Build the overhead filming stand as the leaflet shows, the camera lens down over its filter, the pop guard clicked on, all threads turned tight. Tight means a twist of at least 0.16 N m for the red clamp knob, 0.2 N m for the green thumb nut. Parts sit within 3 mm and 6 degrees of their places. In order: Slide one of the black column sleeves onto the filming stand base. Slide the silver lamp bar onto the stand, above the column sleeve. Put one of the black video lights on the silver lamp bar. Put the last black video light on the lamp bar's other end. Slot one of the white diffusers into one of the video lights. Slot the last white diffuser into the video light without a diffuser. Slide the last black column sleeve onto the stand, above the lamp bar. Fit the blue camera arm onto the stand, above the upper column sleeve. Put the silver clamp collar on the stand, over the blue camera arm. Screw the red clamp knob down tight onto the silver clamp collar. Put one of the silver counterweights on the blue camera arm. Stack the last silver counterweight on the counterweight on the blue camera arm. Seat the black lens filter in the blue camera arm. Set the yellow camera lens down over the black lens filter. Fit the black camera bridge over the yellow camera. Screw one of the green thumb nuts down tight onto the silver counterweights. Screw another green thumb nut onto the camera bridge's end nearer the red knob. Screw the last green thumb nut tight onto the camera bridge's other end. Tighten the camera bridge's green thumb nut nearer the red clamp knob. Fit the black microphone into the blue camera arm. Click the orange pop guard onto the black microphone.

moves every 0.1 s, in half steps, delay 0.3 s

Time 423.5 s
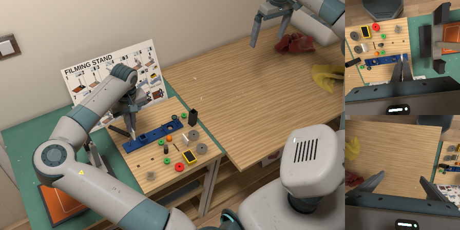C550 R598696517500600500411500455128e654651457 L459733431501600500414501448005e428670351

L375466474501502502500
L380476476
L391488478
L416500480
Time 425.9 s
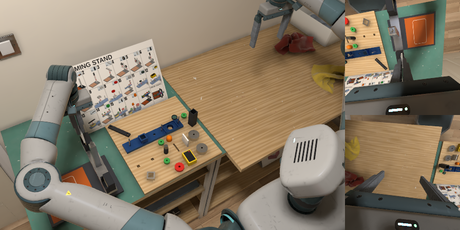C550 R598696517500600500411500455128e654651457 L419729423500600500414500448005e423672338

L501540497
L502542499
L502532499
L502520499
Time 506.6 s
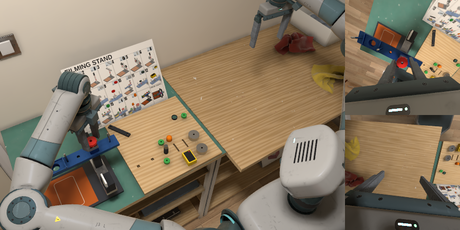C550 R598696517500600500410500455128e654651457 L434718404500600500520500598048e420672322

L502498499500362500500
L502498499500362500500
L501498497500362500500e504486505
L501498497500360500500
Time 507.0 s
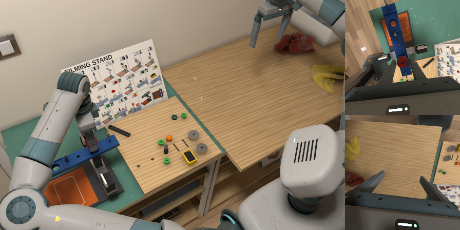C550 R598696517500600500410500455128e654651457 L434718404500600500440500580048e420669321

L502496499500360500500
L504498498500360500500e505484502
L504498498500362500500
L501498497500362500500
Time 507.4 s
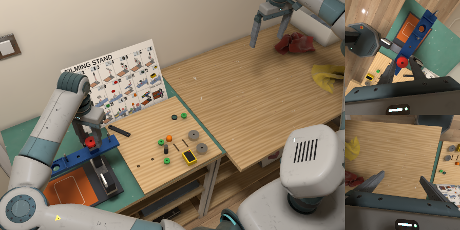C550 R598696517500600500411500455128e654651457 L434718404500600500400500509048e420667321

L501498497500362500500e503488503
L501498497500362500500
L502498499500360500500e506482504
L502498499500368500500
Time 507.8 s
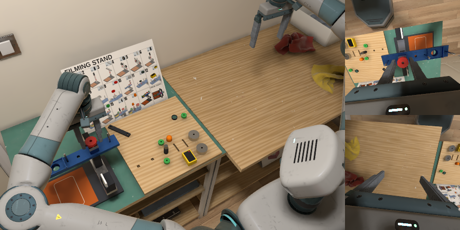C550 R598696517500600500410500455128e654651457 L434718404500600500426500433048e421665320

L502498499500408500500
L501498497500452500500
L501498497
L501498497500496500460
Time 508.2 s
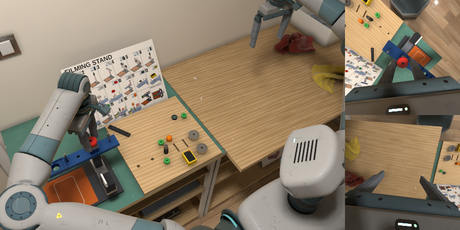C550 R598696517500600500410500455128e654651457 L434718404500600500498500400048e422662320

L501498497500500500460
L502498499500502500460
hold
L502498499500508500500
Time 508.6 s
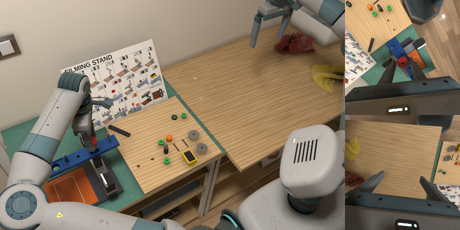C550 R598696517500600500411500455128e654651457 L434718403500600500511500401036e422662320

L502498499502546499500
L502498499502590499500e498506505
L502498499500622500500
L502498499502634499500
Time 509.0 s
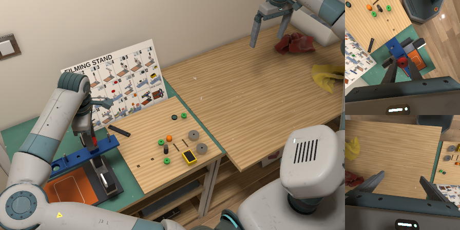C550 R598696517500600500411500455128e654651457 L434718403500600500507500400036e422663320

L502498499502638499500
L502498499500638500500e498512510
L503498501500638500500
L503498501500638500500
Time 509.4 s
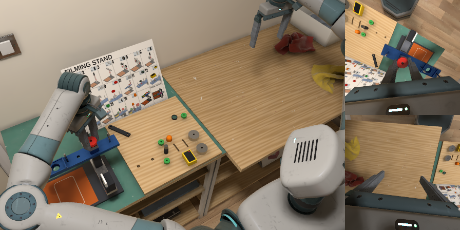C550 R598696517500600500411500455128e654651457 L434718403500600500441500419036e421665320

L503498501499638498500e498512512
L503498501499638498500
L503498501500638500500
L503498501500638500500e499508509
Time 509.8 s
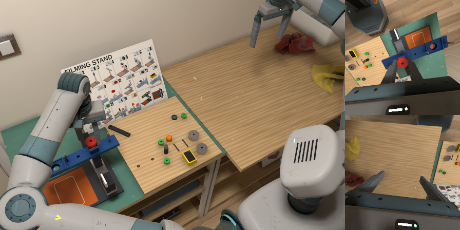C550 R598695517500600500411500455128e654651457 L434718403500600500401500489036e420667321

L503498501499638498500
L504498500499638498500
L504498500499638498500
L504498500499638498500e499510507
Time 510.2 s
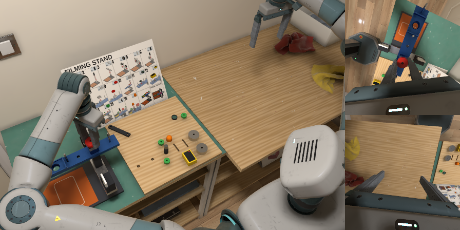C550 R598696517500600500411500455128e654651457 L434718403500600500425500566036e420669321

L504498500499638498500
L504498500499630498500
L504498500499592498500
hold
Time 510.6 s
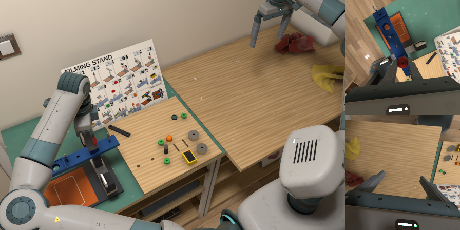C550 R598696517500600500411500455128e654651457 L434718403499600500497500600036e420671322

hold
L504498498500506500500
hold
hold
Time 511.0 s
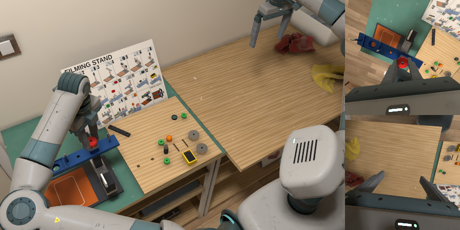C550 R598695517500600500411500455128e654651457 L434718404500600500545500589036e419673322

L504498498500508500500
L504498498500514500500
L504498498500514500500
hold
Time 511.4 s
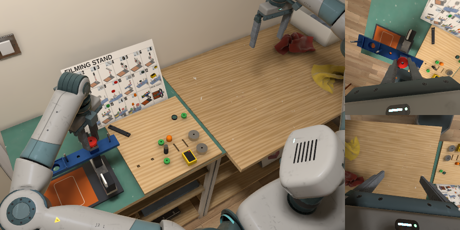C550 R598696517500600500411500455128e654651457 L434718404500600500546500589036e419673322

hold
hold
L504498498500506500512
hold
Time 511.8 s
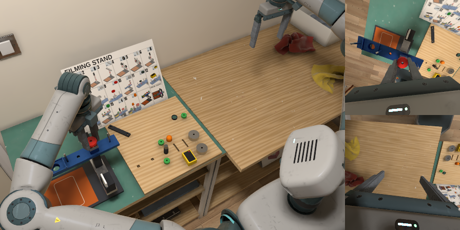C550 R598696517500600500411500455128e654651457 L434718403500600500550500587036e419673322

hold
L502498499
hold
hold
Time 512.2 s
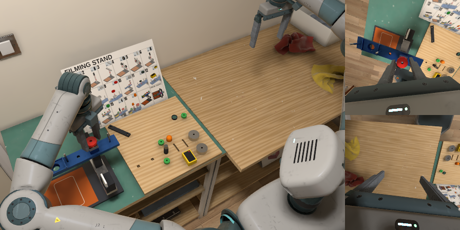C550 R598696517500600500410500455128e654651457 L434718404500600500551500586048e419673322

hold
hold
L501496497
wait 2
L501486497
L502468499e505482507
L512440504e510466520
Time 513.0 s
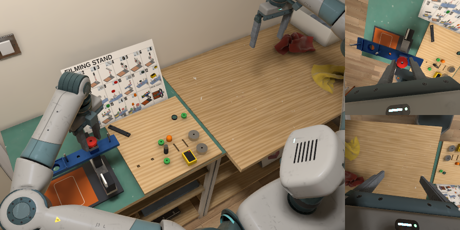C550 R598696517500600500411500455128e654651457 L434718404500600500552500585048e419673323

L529424514e519446529
L563434532500498500500e526436548
L594460550500496500500e529446566
L616484560500496500500e532458582
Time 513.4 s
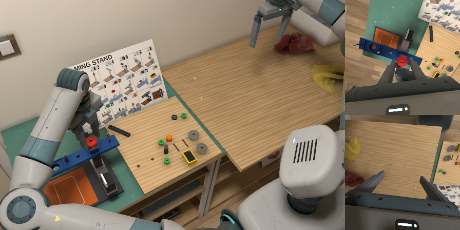C550 R598695517500600500411500455128e654651457 L435712404500600500552500585048e421668324

L622500564500494500516e532472588
L618524561e532484588
L612548557500494500500e529498585
L606568553e528510584
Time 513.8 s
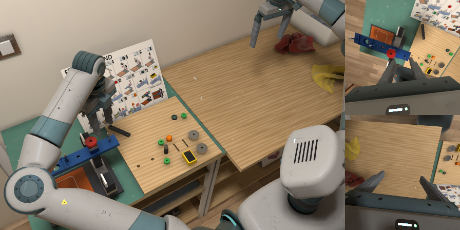C550 R598696517500600500410500455128e654651457 L451705413499600500551500586049e426659336

L601578551501496497500e528518584
L599584550501496497500
L597584551
L597584551502496499500
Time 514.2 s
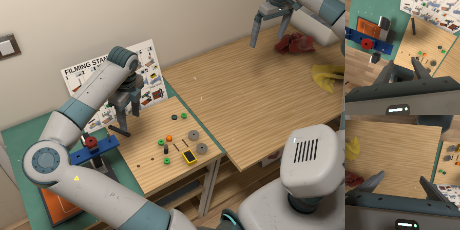C550 R598696517500600500411500455128e654651457 L470714423499600499548501588064e431659351

L597586551502496499500e543532588
L597586551502496499500e547534587
L596586549502496499500e554534588
L596586549502496499500
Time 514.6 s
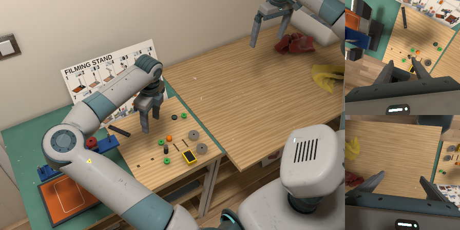C550 R598696517500600500411500455128e654651457 L487728432499600499546501589064e438664366

L594588550502496499500
L593588548502496499500
L592588549502496499500e566550577
L588584546502496499500
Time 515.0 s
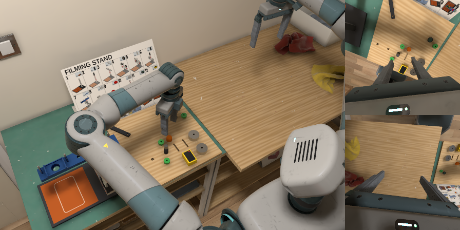C550 R598696517500600500411500455128e654651457 L504744441499600499543501590064e448670381

L580576541502496499500
L561558531
L539540521
L519520509
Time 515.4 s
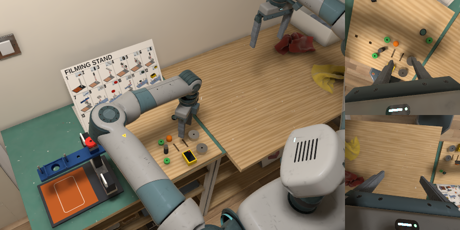C550 R598696517500600500411500455128e654651457 L520759450500600499541501591064e460679394

L507508501
hold
hold
L499498498
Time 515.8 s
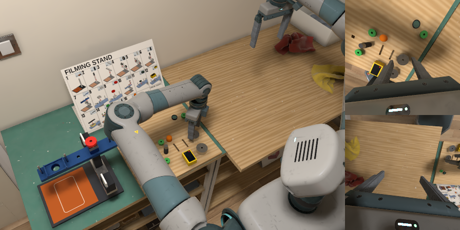C550 R598696517500600500411500455128e654651457 L527766453500600500540500592064e464683398

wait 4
L497498497
hold
hold
hold
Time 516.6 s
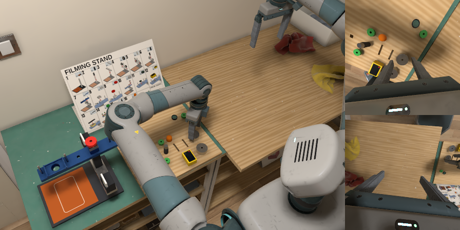C550 R598696517500600500411500455128e654651457 L527766454500600500540500592064e464683398

L499506498
L499516498502498499500
L498528496
L498536496
L500534496500500500500
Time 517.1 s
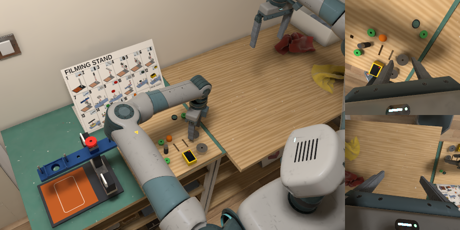C550 R598696517500600500411500455128e654651457 L527767454500600500540500592064e464683398

L501528497e507514506
L501516497
L499506498
L499500498
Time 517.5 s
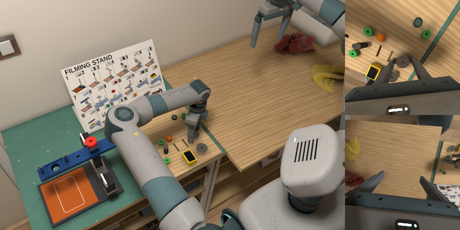C550 R598696517500600500411500455128e654651457 L527773453500600500540500592064e464687398

hold
L499498498500500500460
L499498498500500500460
L499498498500500500460
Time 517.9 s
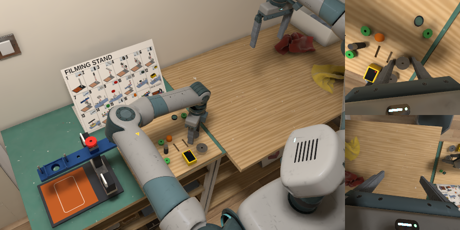C550 R598696517500600500411500455128e654651457 L527775453500600500540500592064e464687398

L499498498500500500490
L499498498500500500490
L499498498500500500490
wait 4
L498488496
L493474494
L479450485
L460430476502498499500
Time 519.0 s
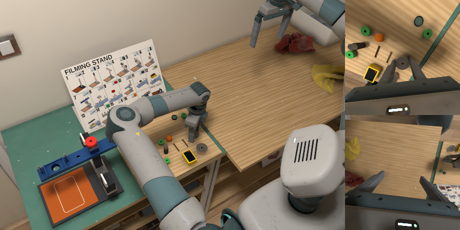C550 R598696517500600500411500455128e654651457 L527775454500600500540500592047e464687398

L437416463
L423414456500496500500e440452443
L413414452e436450433
L412416450498496501500e435454427
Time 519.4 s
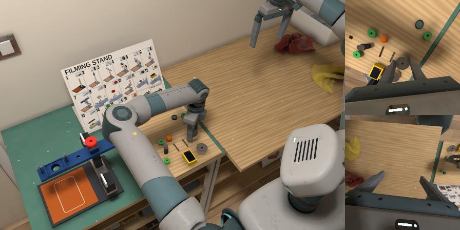C550 R598696518500600500411500455128e654651457 L522767451500600501539499592047e458681393

L410416449500496500500e438458424
L410418449500496500500e442462422
L407418448498496501500e446464421
L407418448498496501500e450470421
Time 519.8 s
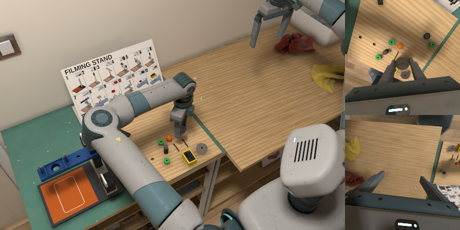C550 R598696517500600500411500455128e654651457 L508752443500600501537499593047e447673381

L407418448498496501500e454472420
L407420448500496500500e458474420
L409422447e463476420
L407422448500496500500e467476421
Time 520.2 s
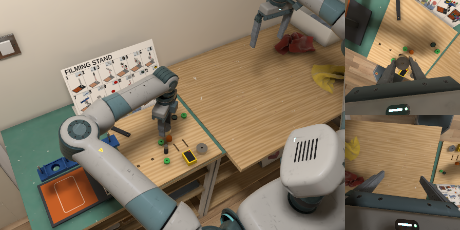C550 R598696517500600500411500455128e654651457 L492739435500600501535499594047e437667366

L407422448498496501500
L407422448498496501500
L407424448500496500500
L405428448500496500500
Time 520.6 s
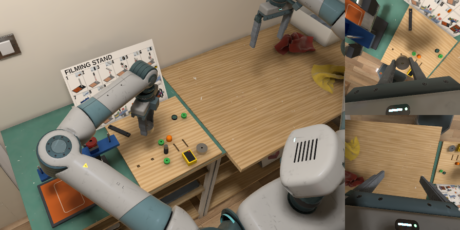C550 R598696517500600500410500455128e654651457 L475725426500600501533499594047e430662351

L407446448500496500500e480498437
L414464449498496501500e483502442
L434484460e486506456
L454496472e490508472
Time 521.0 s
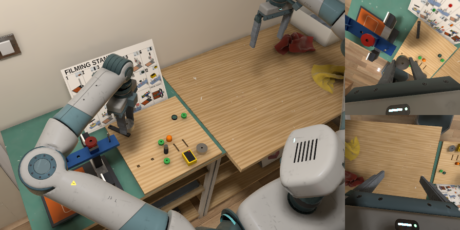C550 R598696517500600500411500455128e654651457 L459713418501600501531499595047e426661338

L477500486501498502500
L491500493
hold
hold
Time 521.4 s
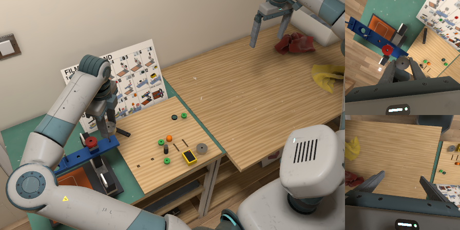C550 R598696517500600500411500455128e654651457 L447710412500600500529500596047e424662331

hold
hold
L504496498
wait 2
L504496498
hold
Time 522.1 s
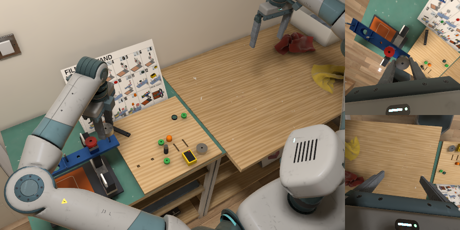C550 R598696517500600500411500455128e654651457 L447711411500600501529499596047e424662331

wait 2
L502504499
L502510499
L502516499
L501516497
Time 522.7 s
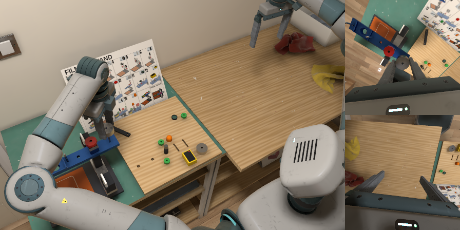C550 R598696517500600500411500455128e654651457 L447711411500600501529499596047e424662331

L501524497
L503532497
L504546498
L504554498
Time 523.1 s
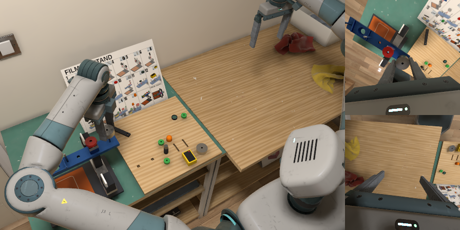C550 R598696517500600500411500455128e654651457 L447715411500600501529499596047e423664331

L502550499
L504538498499500498500e497514503
L502520499
hold
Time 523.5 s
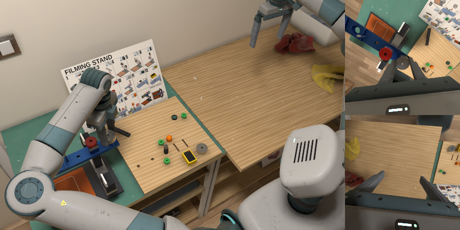C550 R598696517500600500411500455128e654651457 L447724412500600500529500596047e422668330

hold
hold
hold
L501500497500500500513
hold
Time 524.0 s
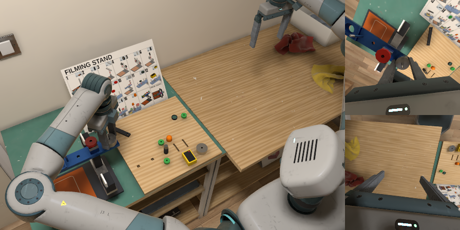C550 R598696517500600500410500455128e654651457 L447726412500600500529500596047e422669330

hold
hold
hold
hold
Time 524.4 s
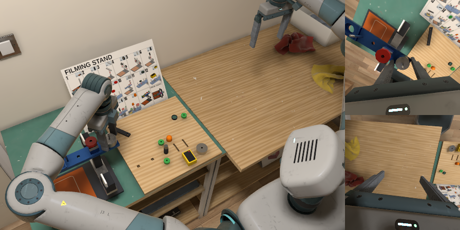C550 R598696517500600500411500455128e654651457 L447727412500600500529500596060e422669330

L502484499
L502468499
L502436499
L508414499
L537422506e520456527
L570452517500498500500
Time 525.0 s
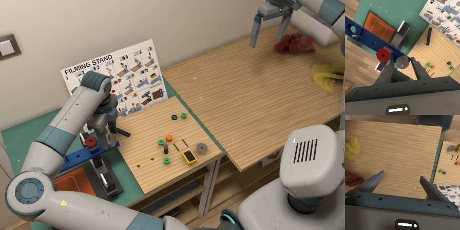C550 R598696517500600500411500455128e654651457 L447722412500600500529500596060e422667331

L598500527
L610536530500496500504
L615560533500496500500e522504573
L614570531500496500500e525506576
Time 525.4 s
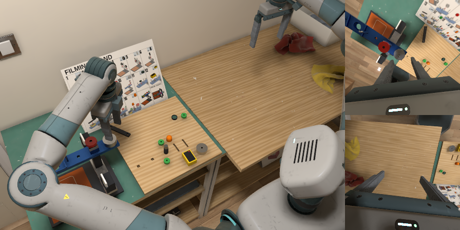C550 R598695517500600500411500455128e654651457 L457713414500600500528500596060e425661336

L614572529500496500500e529508581
L614574529e532514584
L614574529502496499500e537518589
L614574529e542522591
